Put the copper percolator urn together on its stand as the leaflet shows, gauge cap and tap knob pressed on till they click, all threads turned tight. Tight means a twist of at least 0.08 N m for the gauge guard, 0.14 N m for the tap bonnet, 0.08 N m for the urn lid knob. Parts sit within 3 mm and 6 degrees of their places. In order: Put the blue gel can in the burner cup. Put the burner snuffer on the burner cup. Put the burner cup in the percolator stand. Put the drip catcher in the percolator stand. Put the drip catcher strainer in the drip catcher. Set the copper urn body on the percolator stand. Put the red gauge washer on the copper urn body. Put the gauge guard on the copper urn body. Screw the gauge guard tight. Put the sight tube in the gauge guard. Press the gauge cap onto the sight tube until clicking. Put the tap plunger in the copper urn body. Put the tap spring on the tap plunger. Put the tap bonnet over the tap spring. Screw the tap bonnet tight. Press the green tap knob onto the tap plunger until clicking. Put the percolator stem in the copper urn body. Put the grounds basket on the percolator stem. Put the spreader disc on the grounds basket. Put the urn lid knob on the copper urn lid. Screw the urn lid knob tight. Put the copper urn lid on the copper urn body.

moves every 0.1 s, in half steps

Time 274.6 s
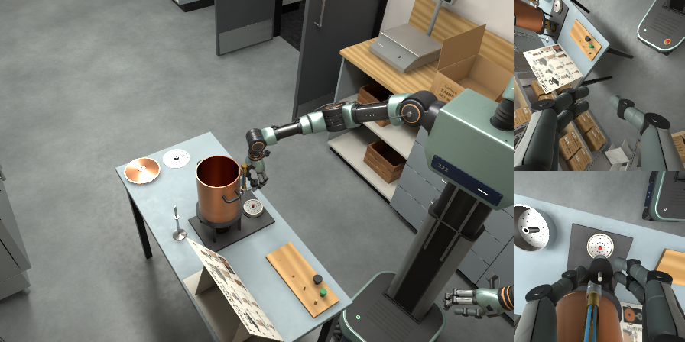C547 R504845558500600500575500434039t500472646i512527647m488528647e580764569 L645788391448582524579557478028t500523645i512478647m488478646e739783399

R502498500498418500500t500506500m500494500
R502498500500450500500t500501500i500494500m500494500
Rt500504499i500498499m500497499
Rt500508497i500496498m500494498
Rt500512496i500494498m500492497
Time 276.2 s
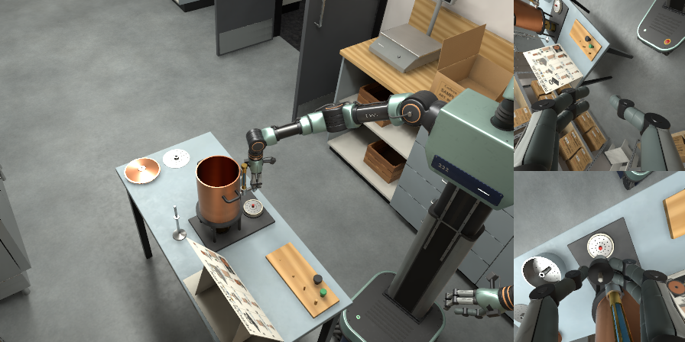C547 R505845558501600500509500400028t500477645i512521646m488524647e580764568 L646788391448582524579557478028t500523645i512478647m488478646e739783399

R498496500500552502500t500503499i500498499m500498499
R498496500500514500500t500499500i500501500m500501500
R498496502500466500500t500498500i500502500m500502500
R498496502500424502500t500497500i500504500m500504500
R500498502500402502500t500496500i500504500m500505500
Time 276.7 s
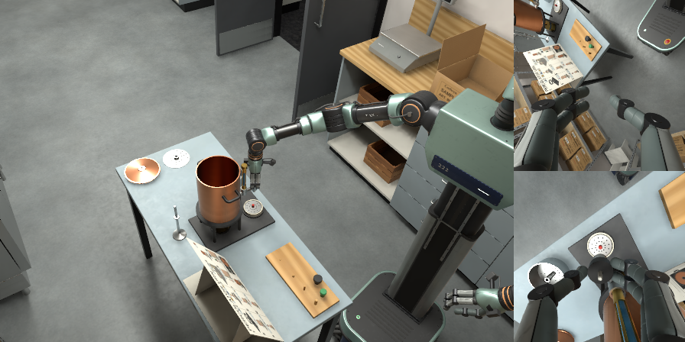C547 R504845558500600500514500401033t500475646i512524646m488525647e580764569 L645788391448582524579557478028t500523645i512478647m488478646e739783399

R504498501500394500500i500503500m500503500
R504498501500390500500
R504496499500390500500t500505500i500496500m500495500
R504498499500400500500m500490500
R502498500500414500500m500495500
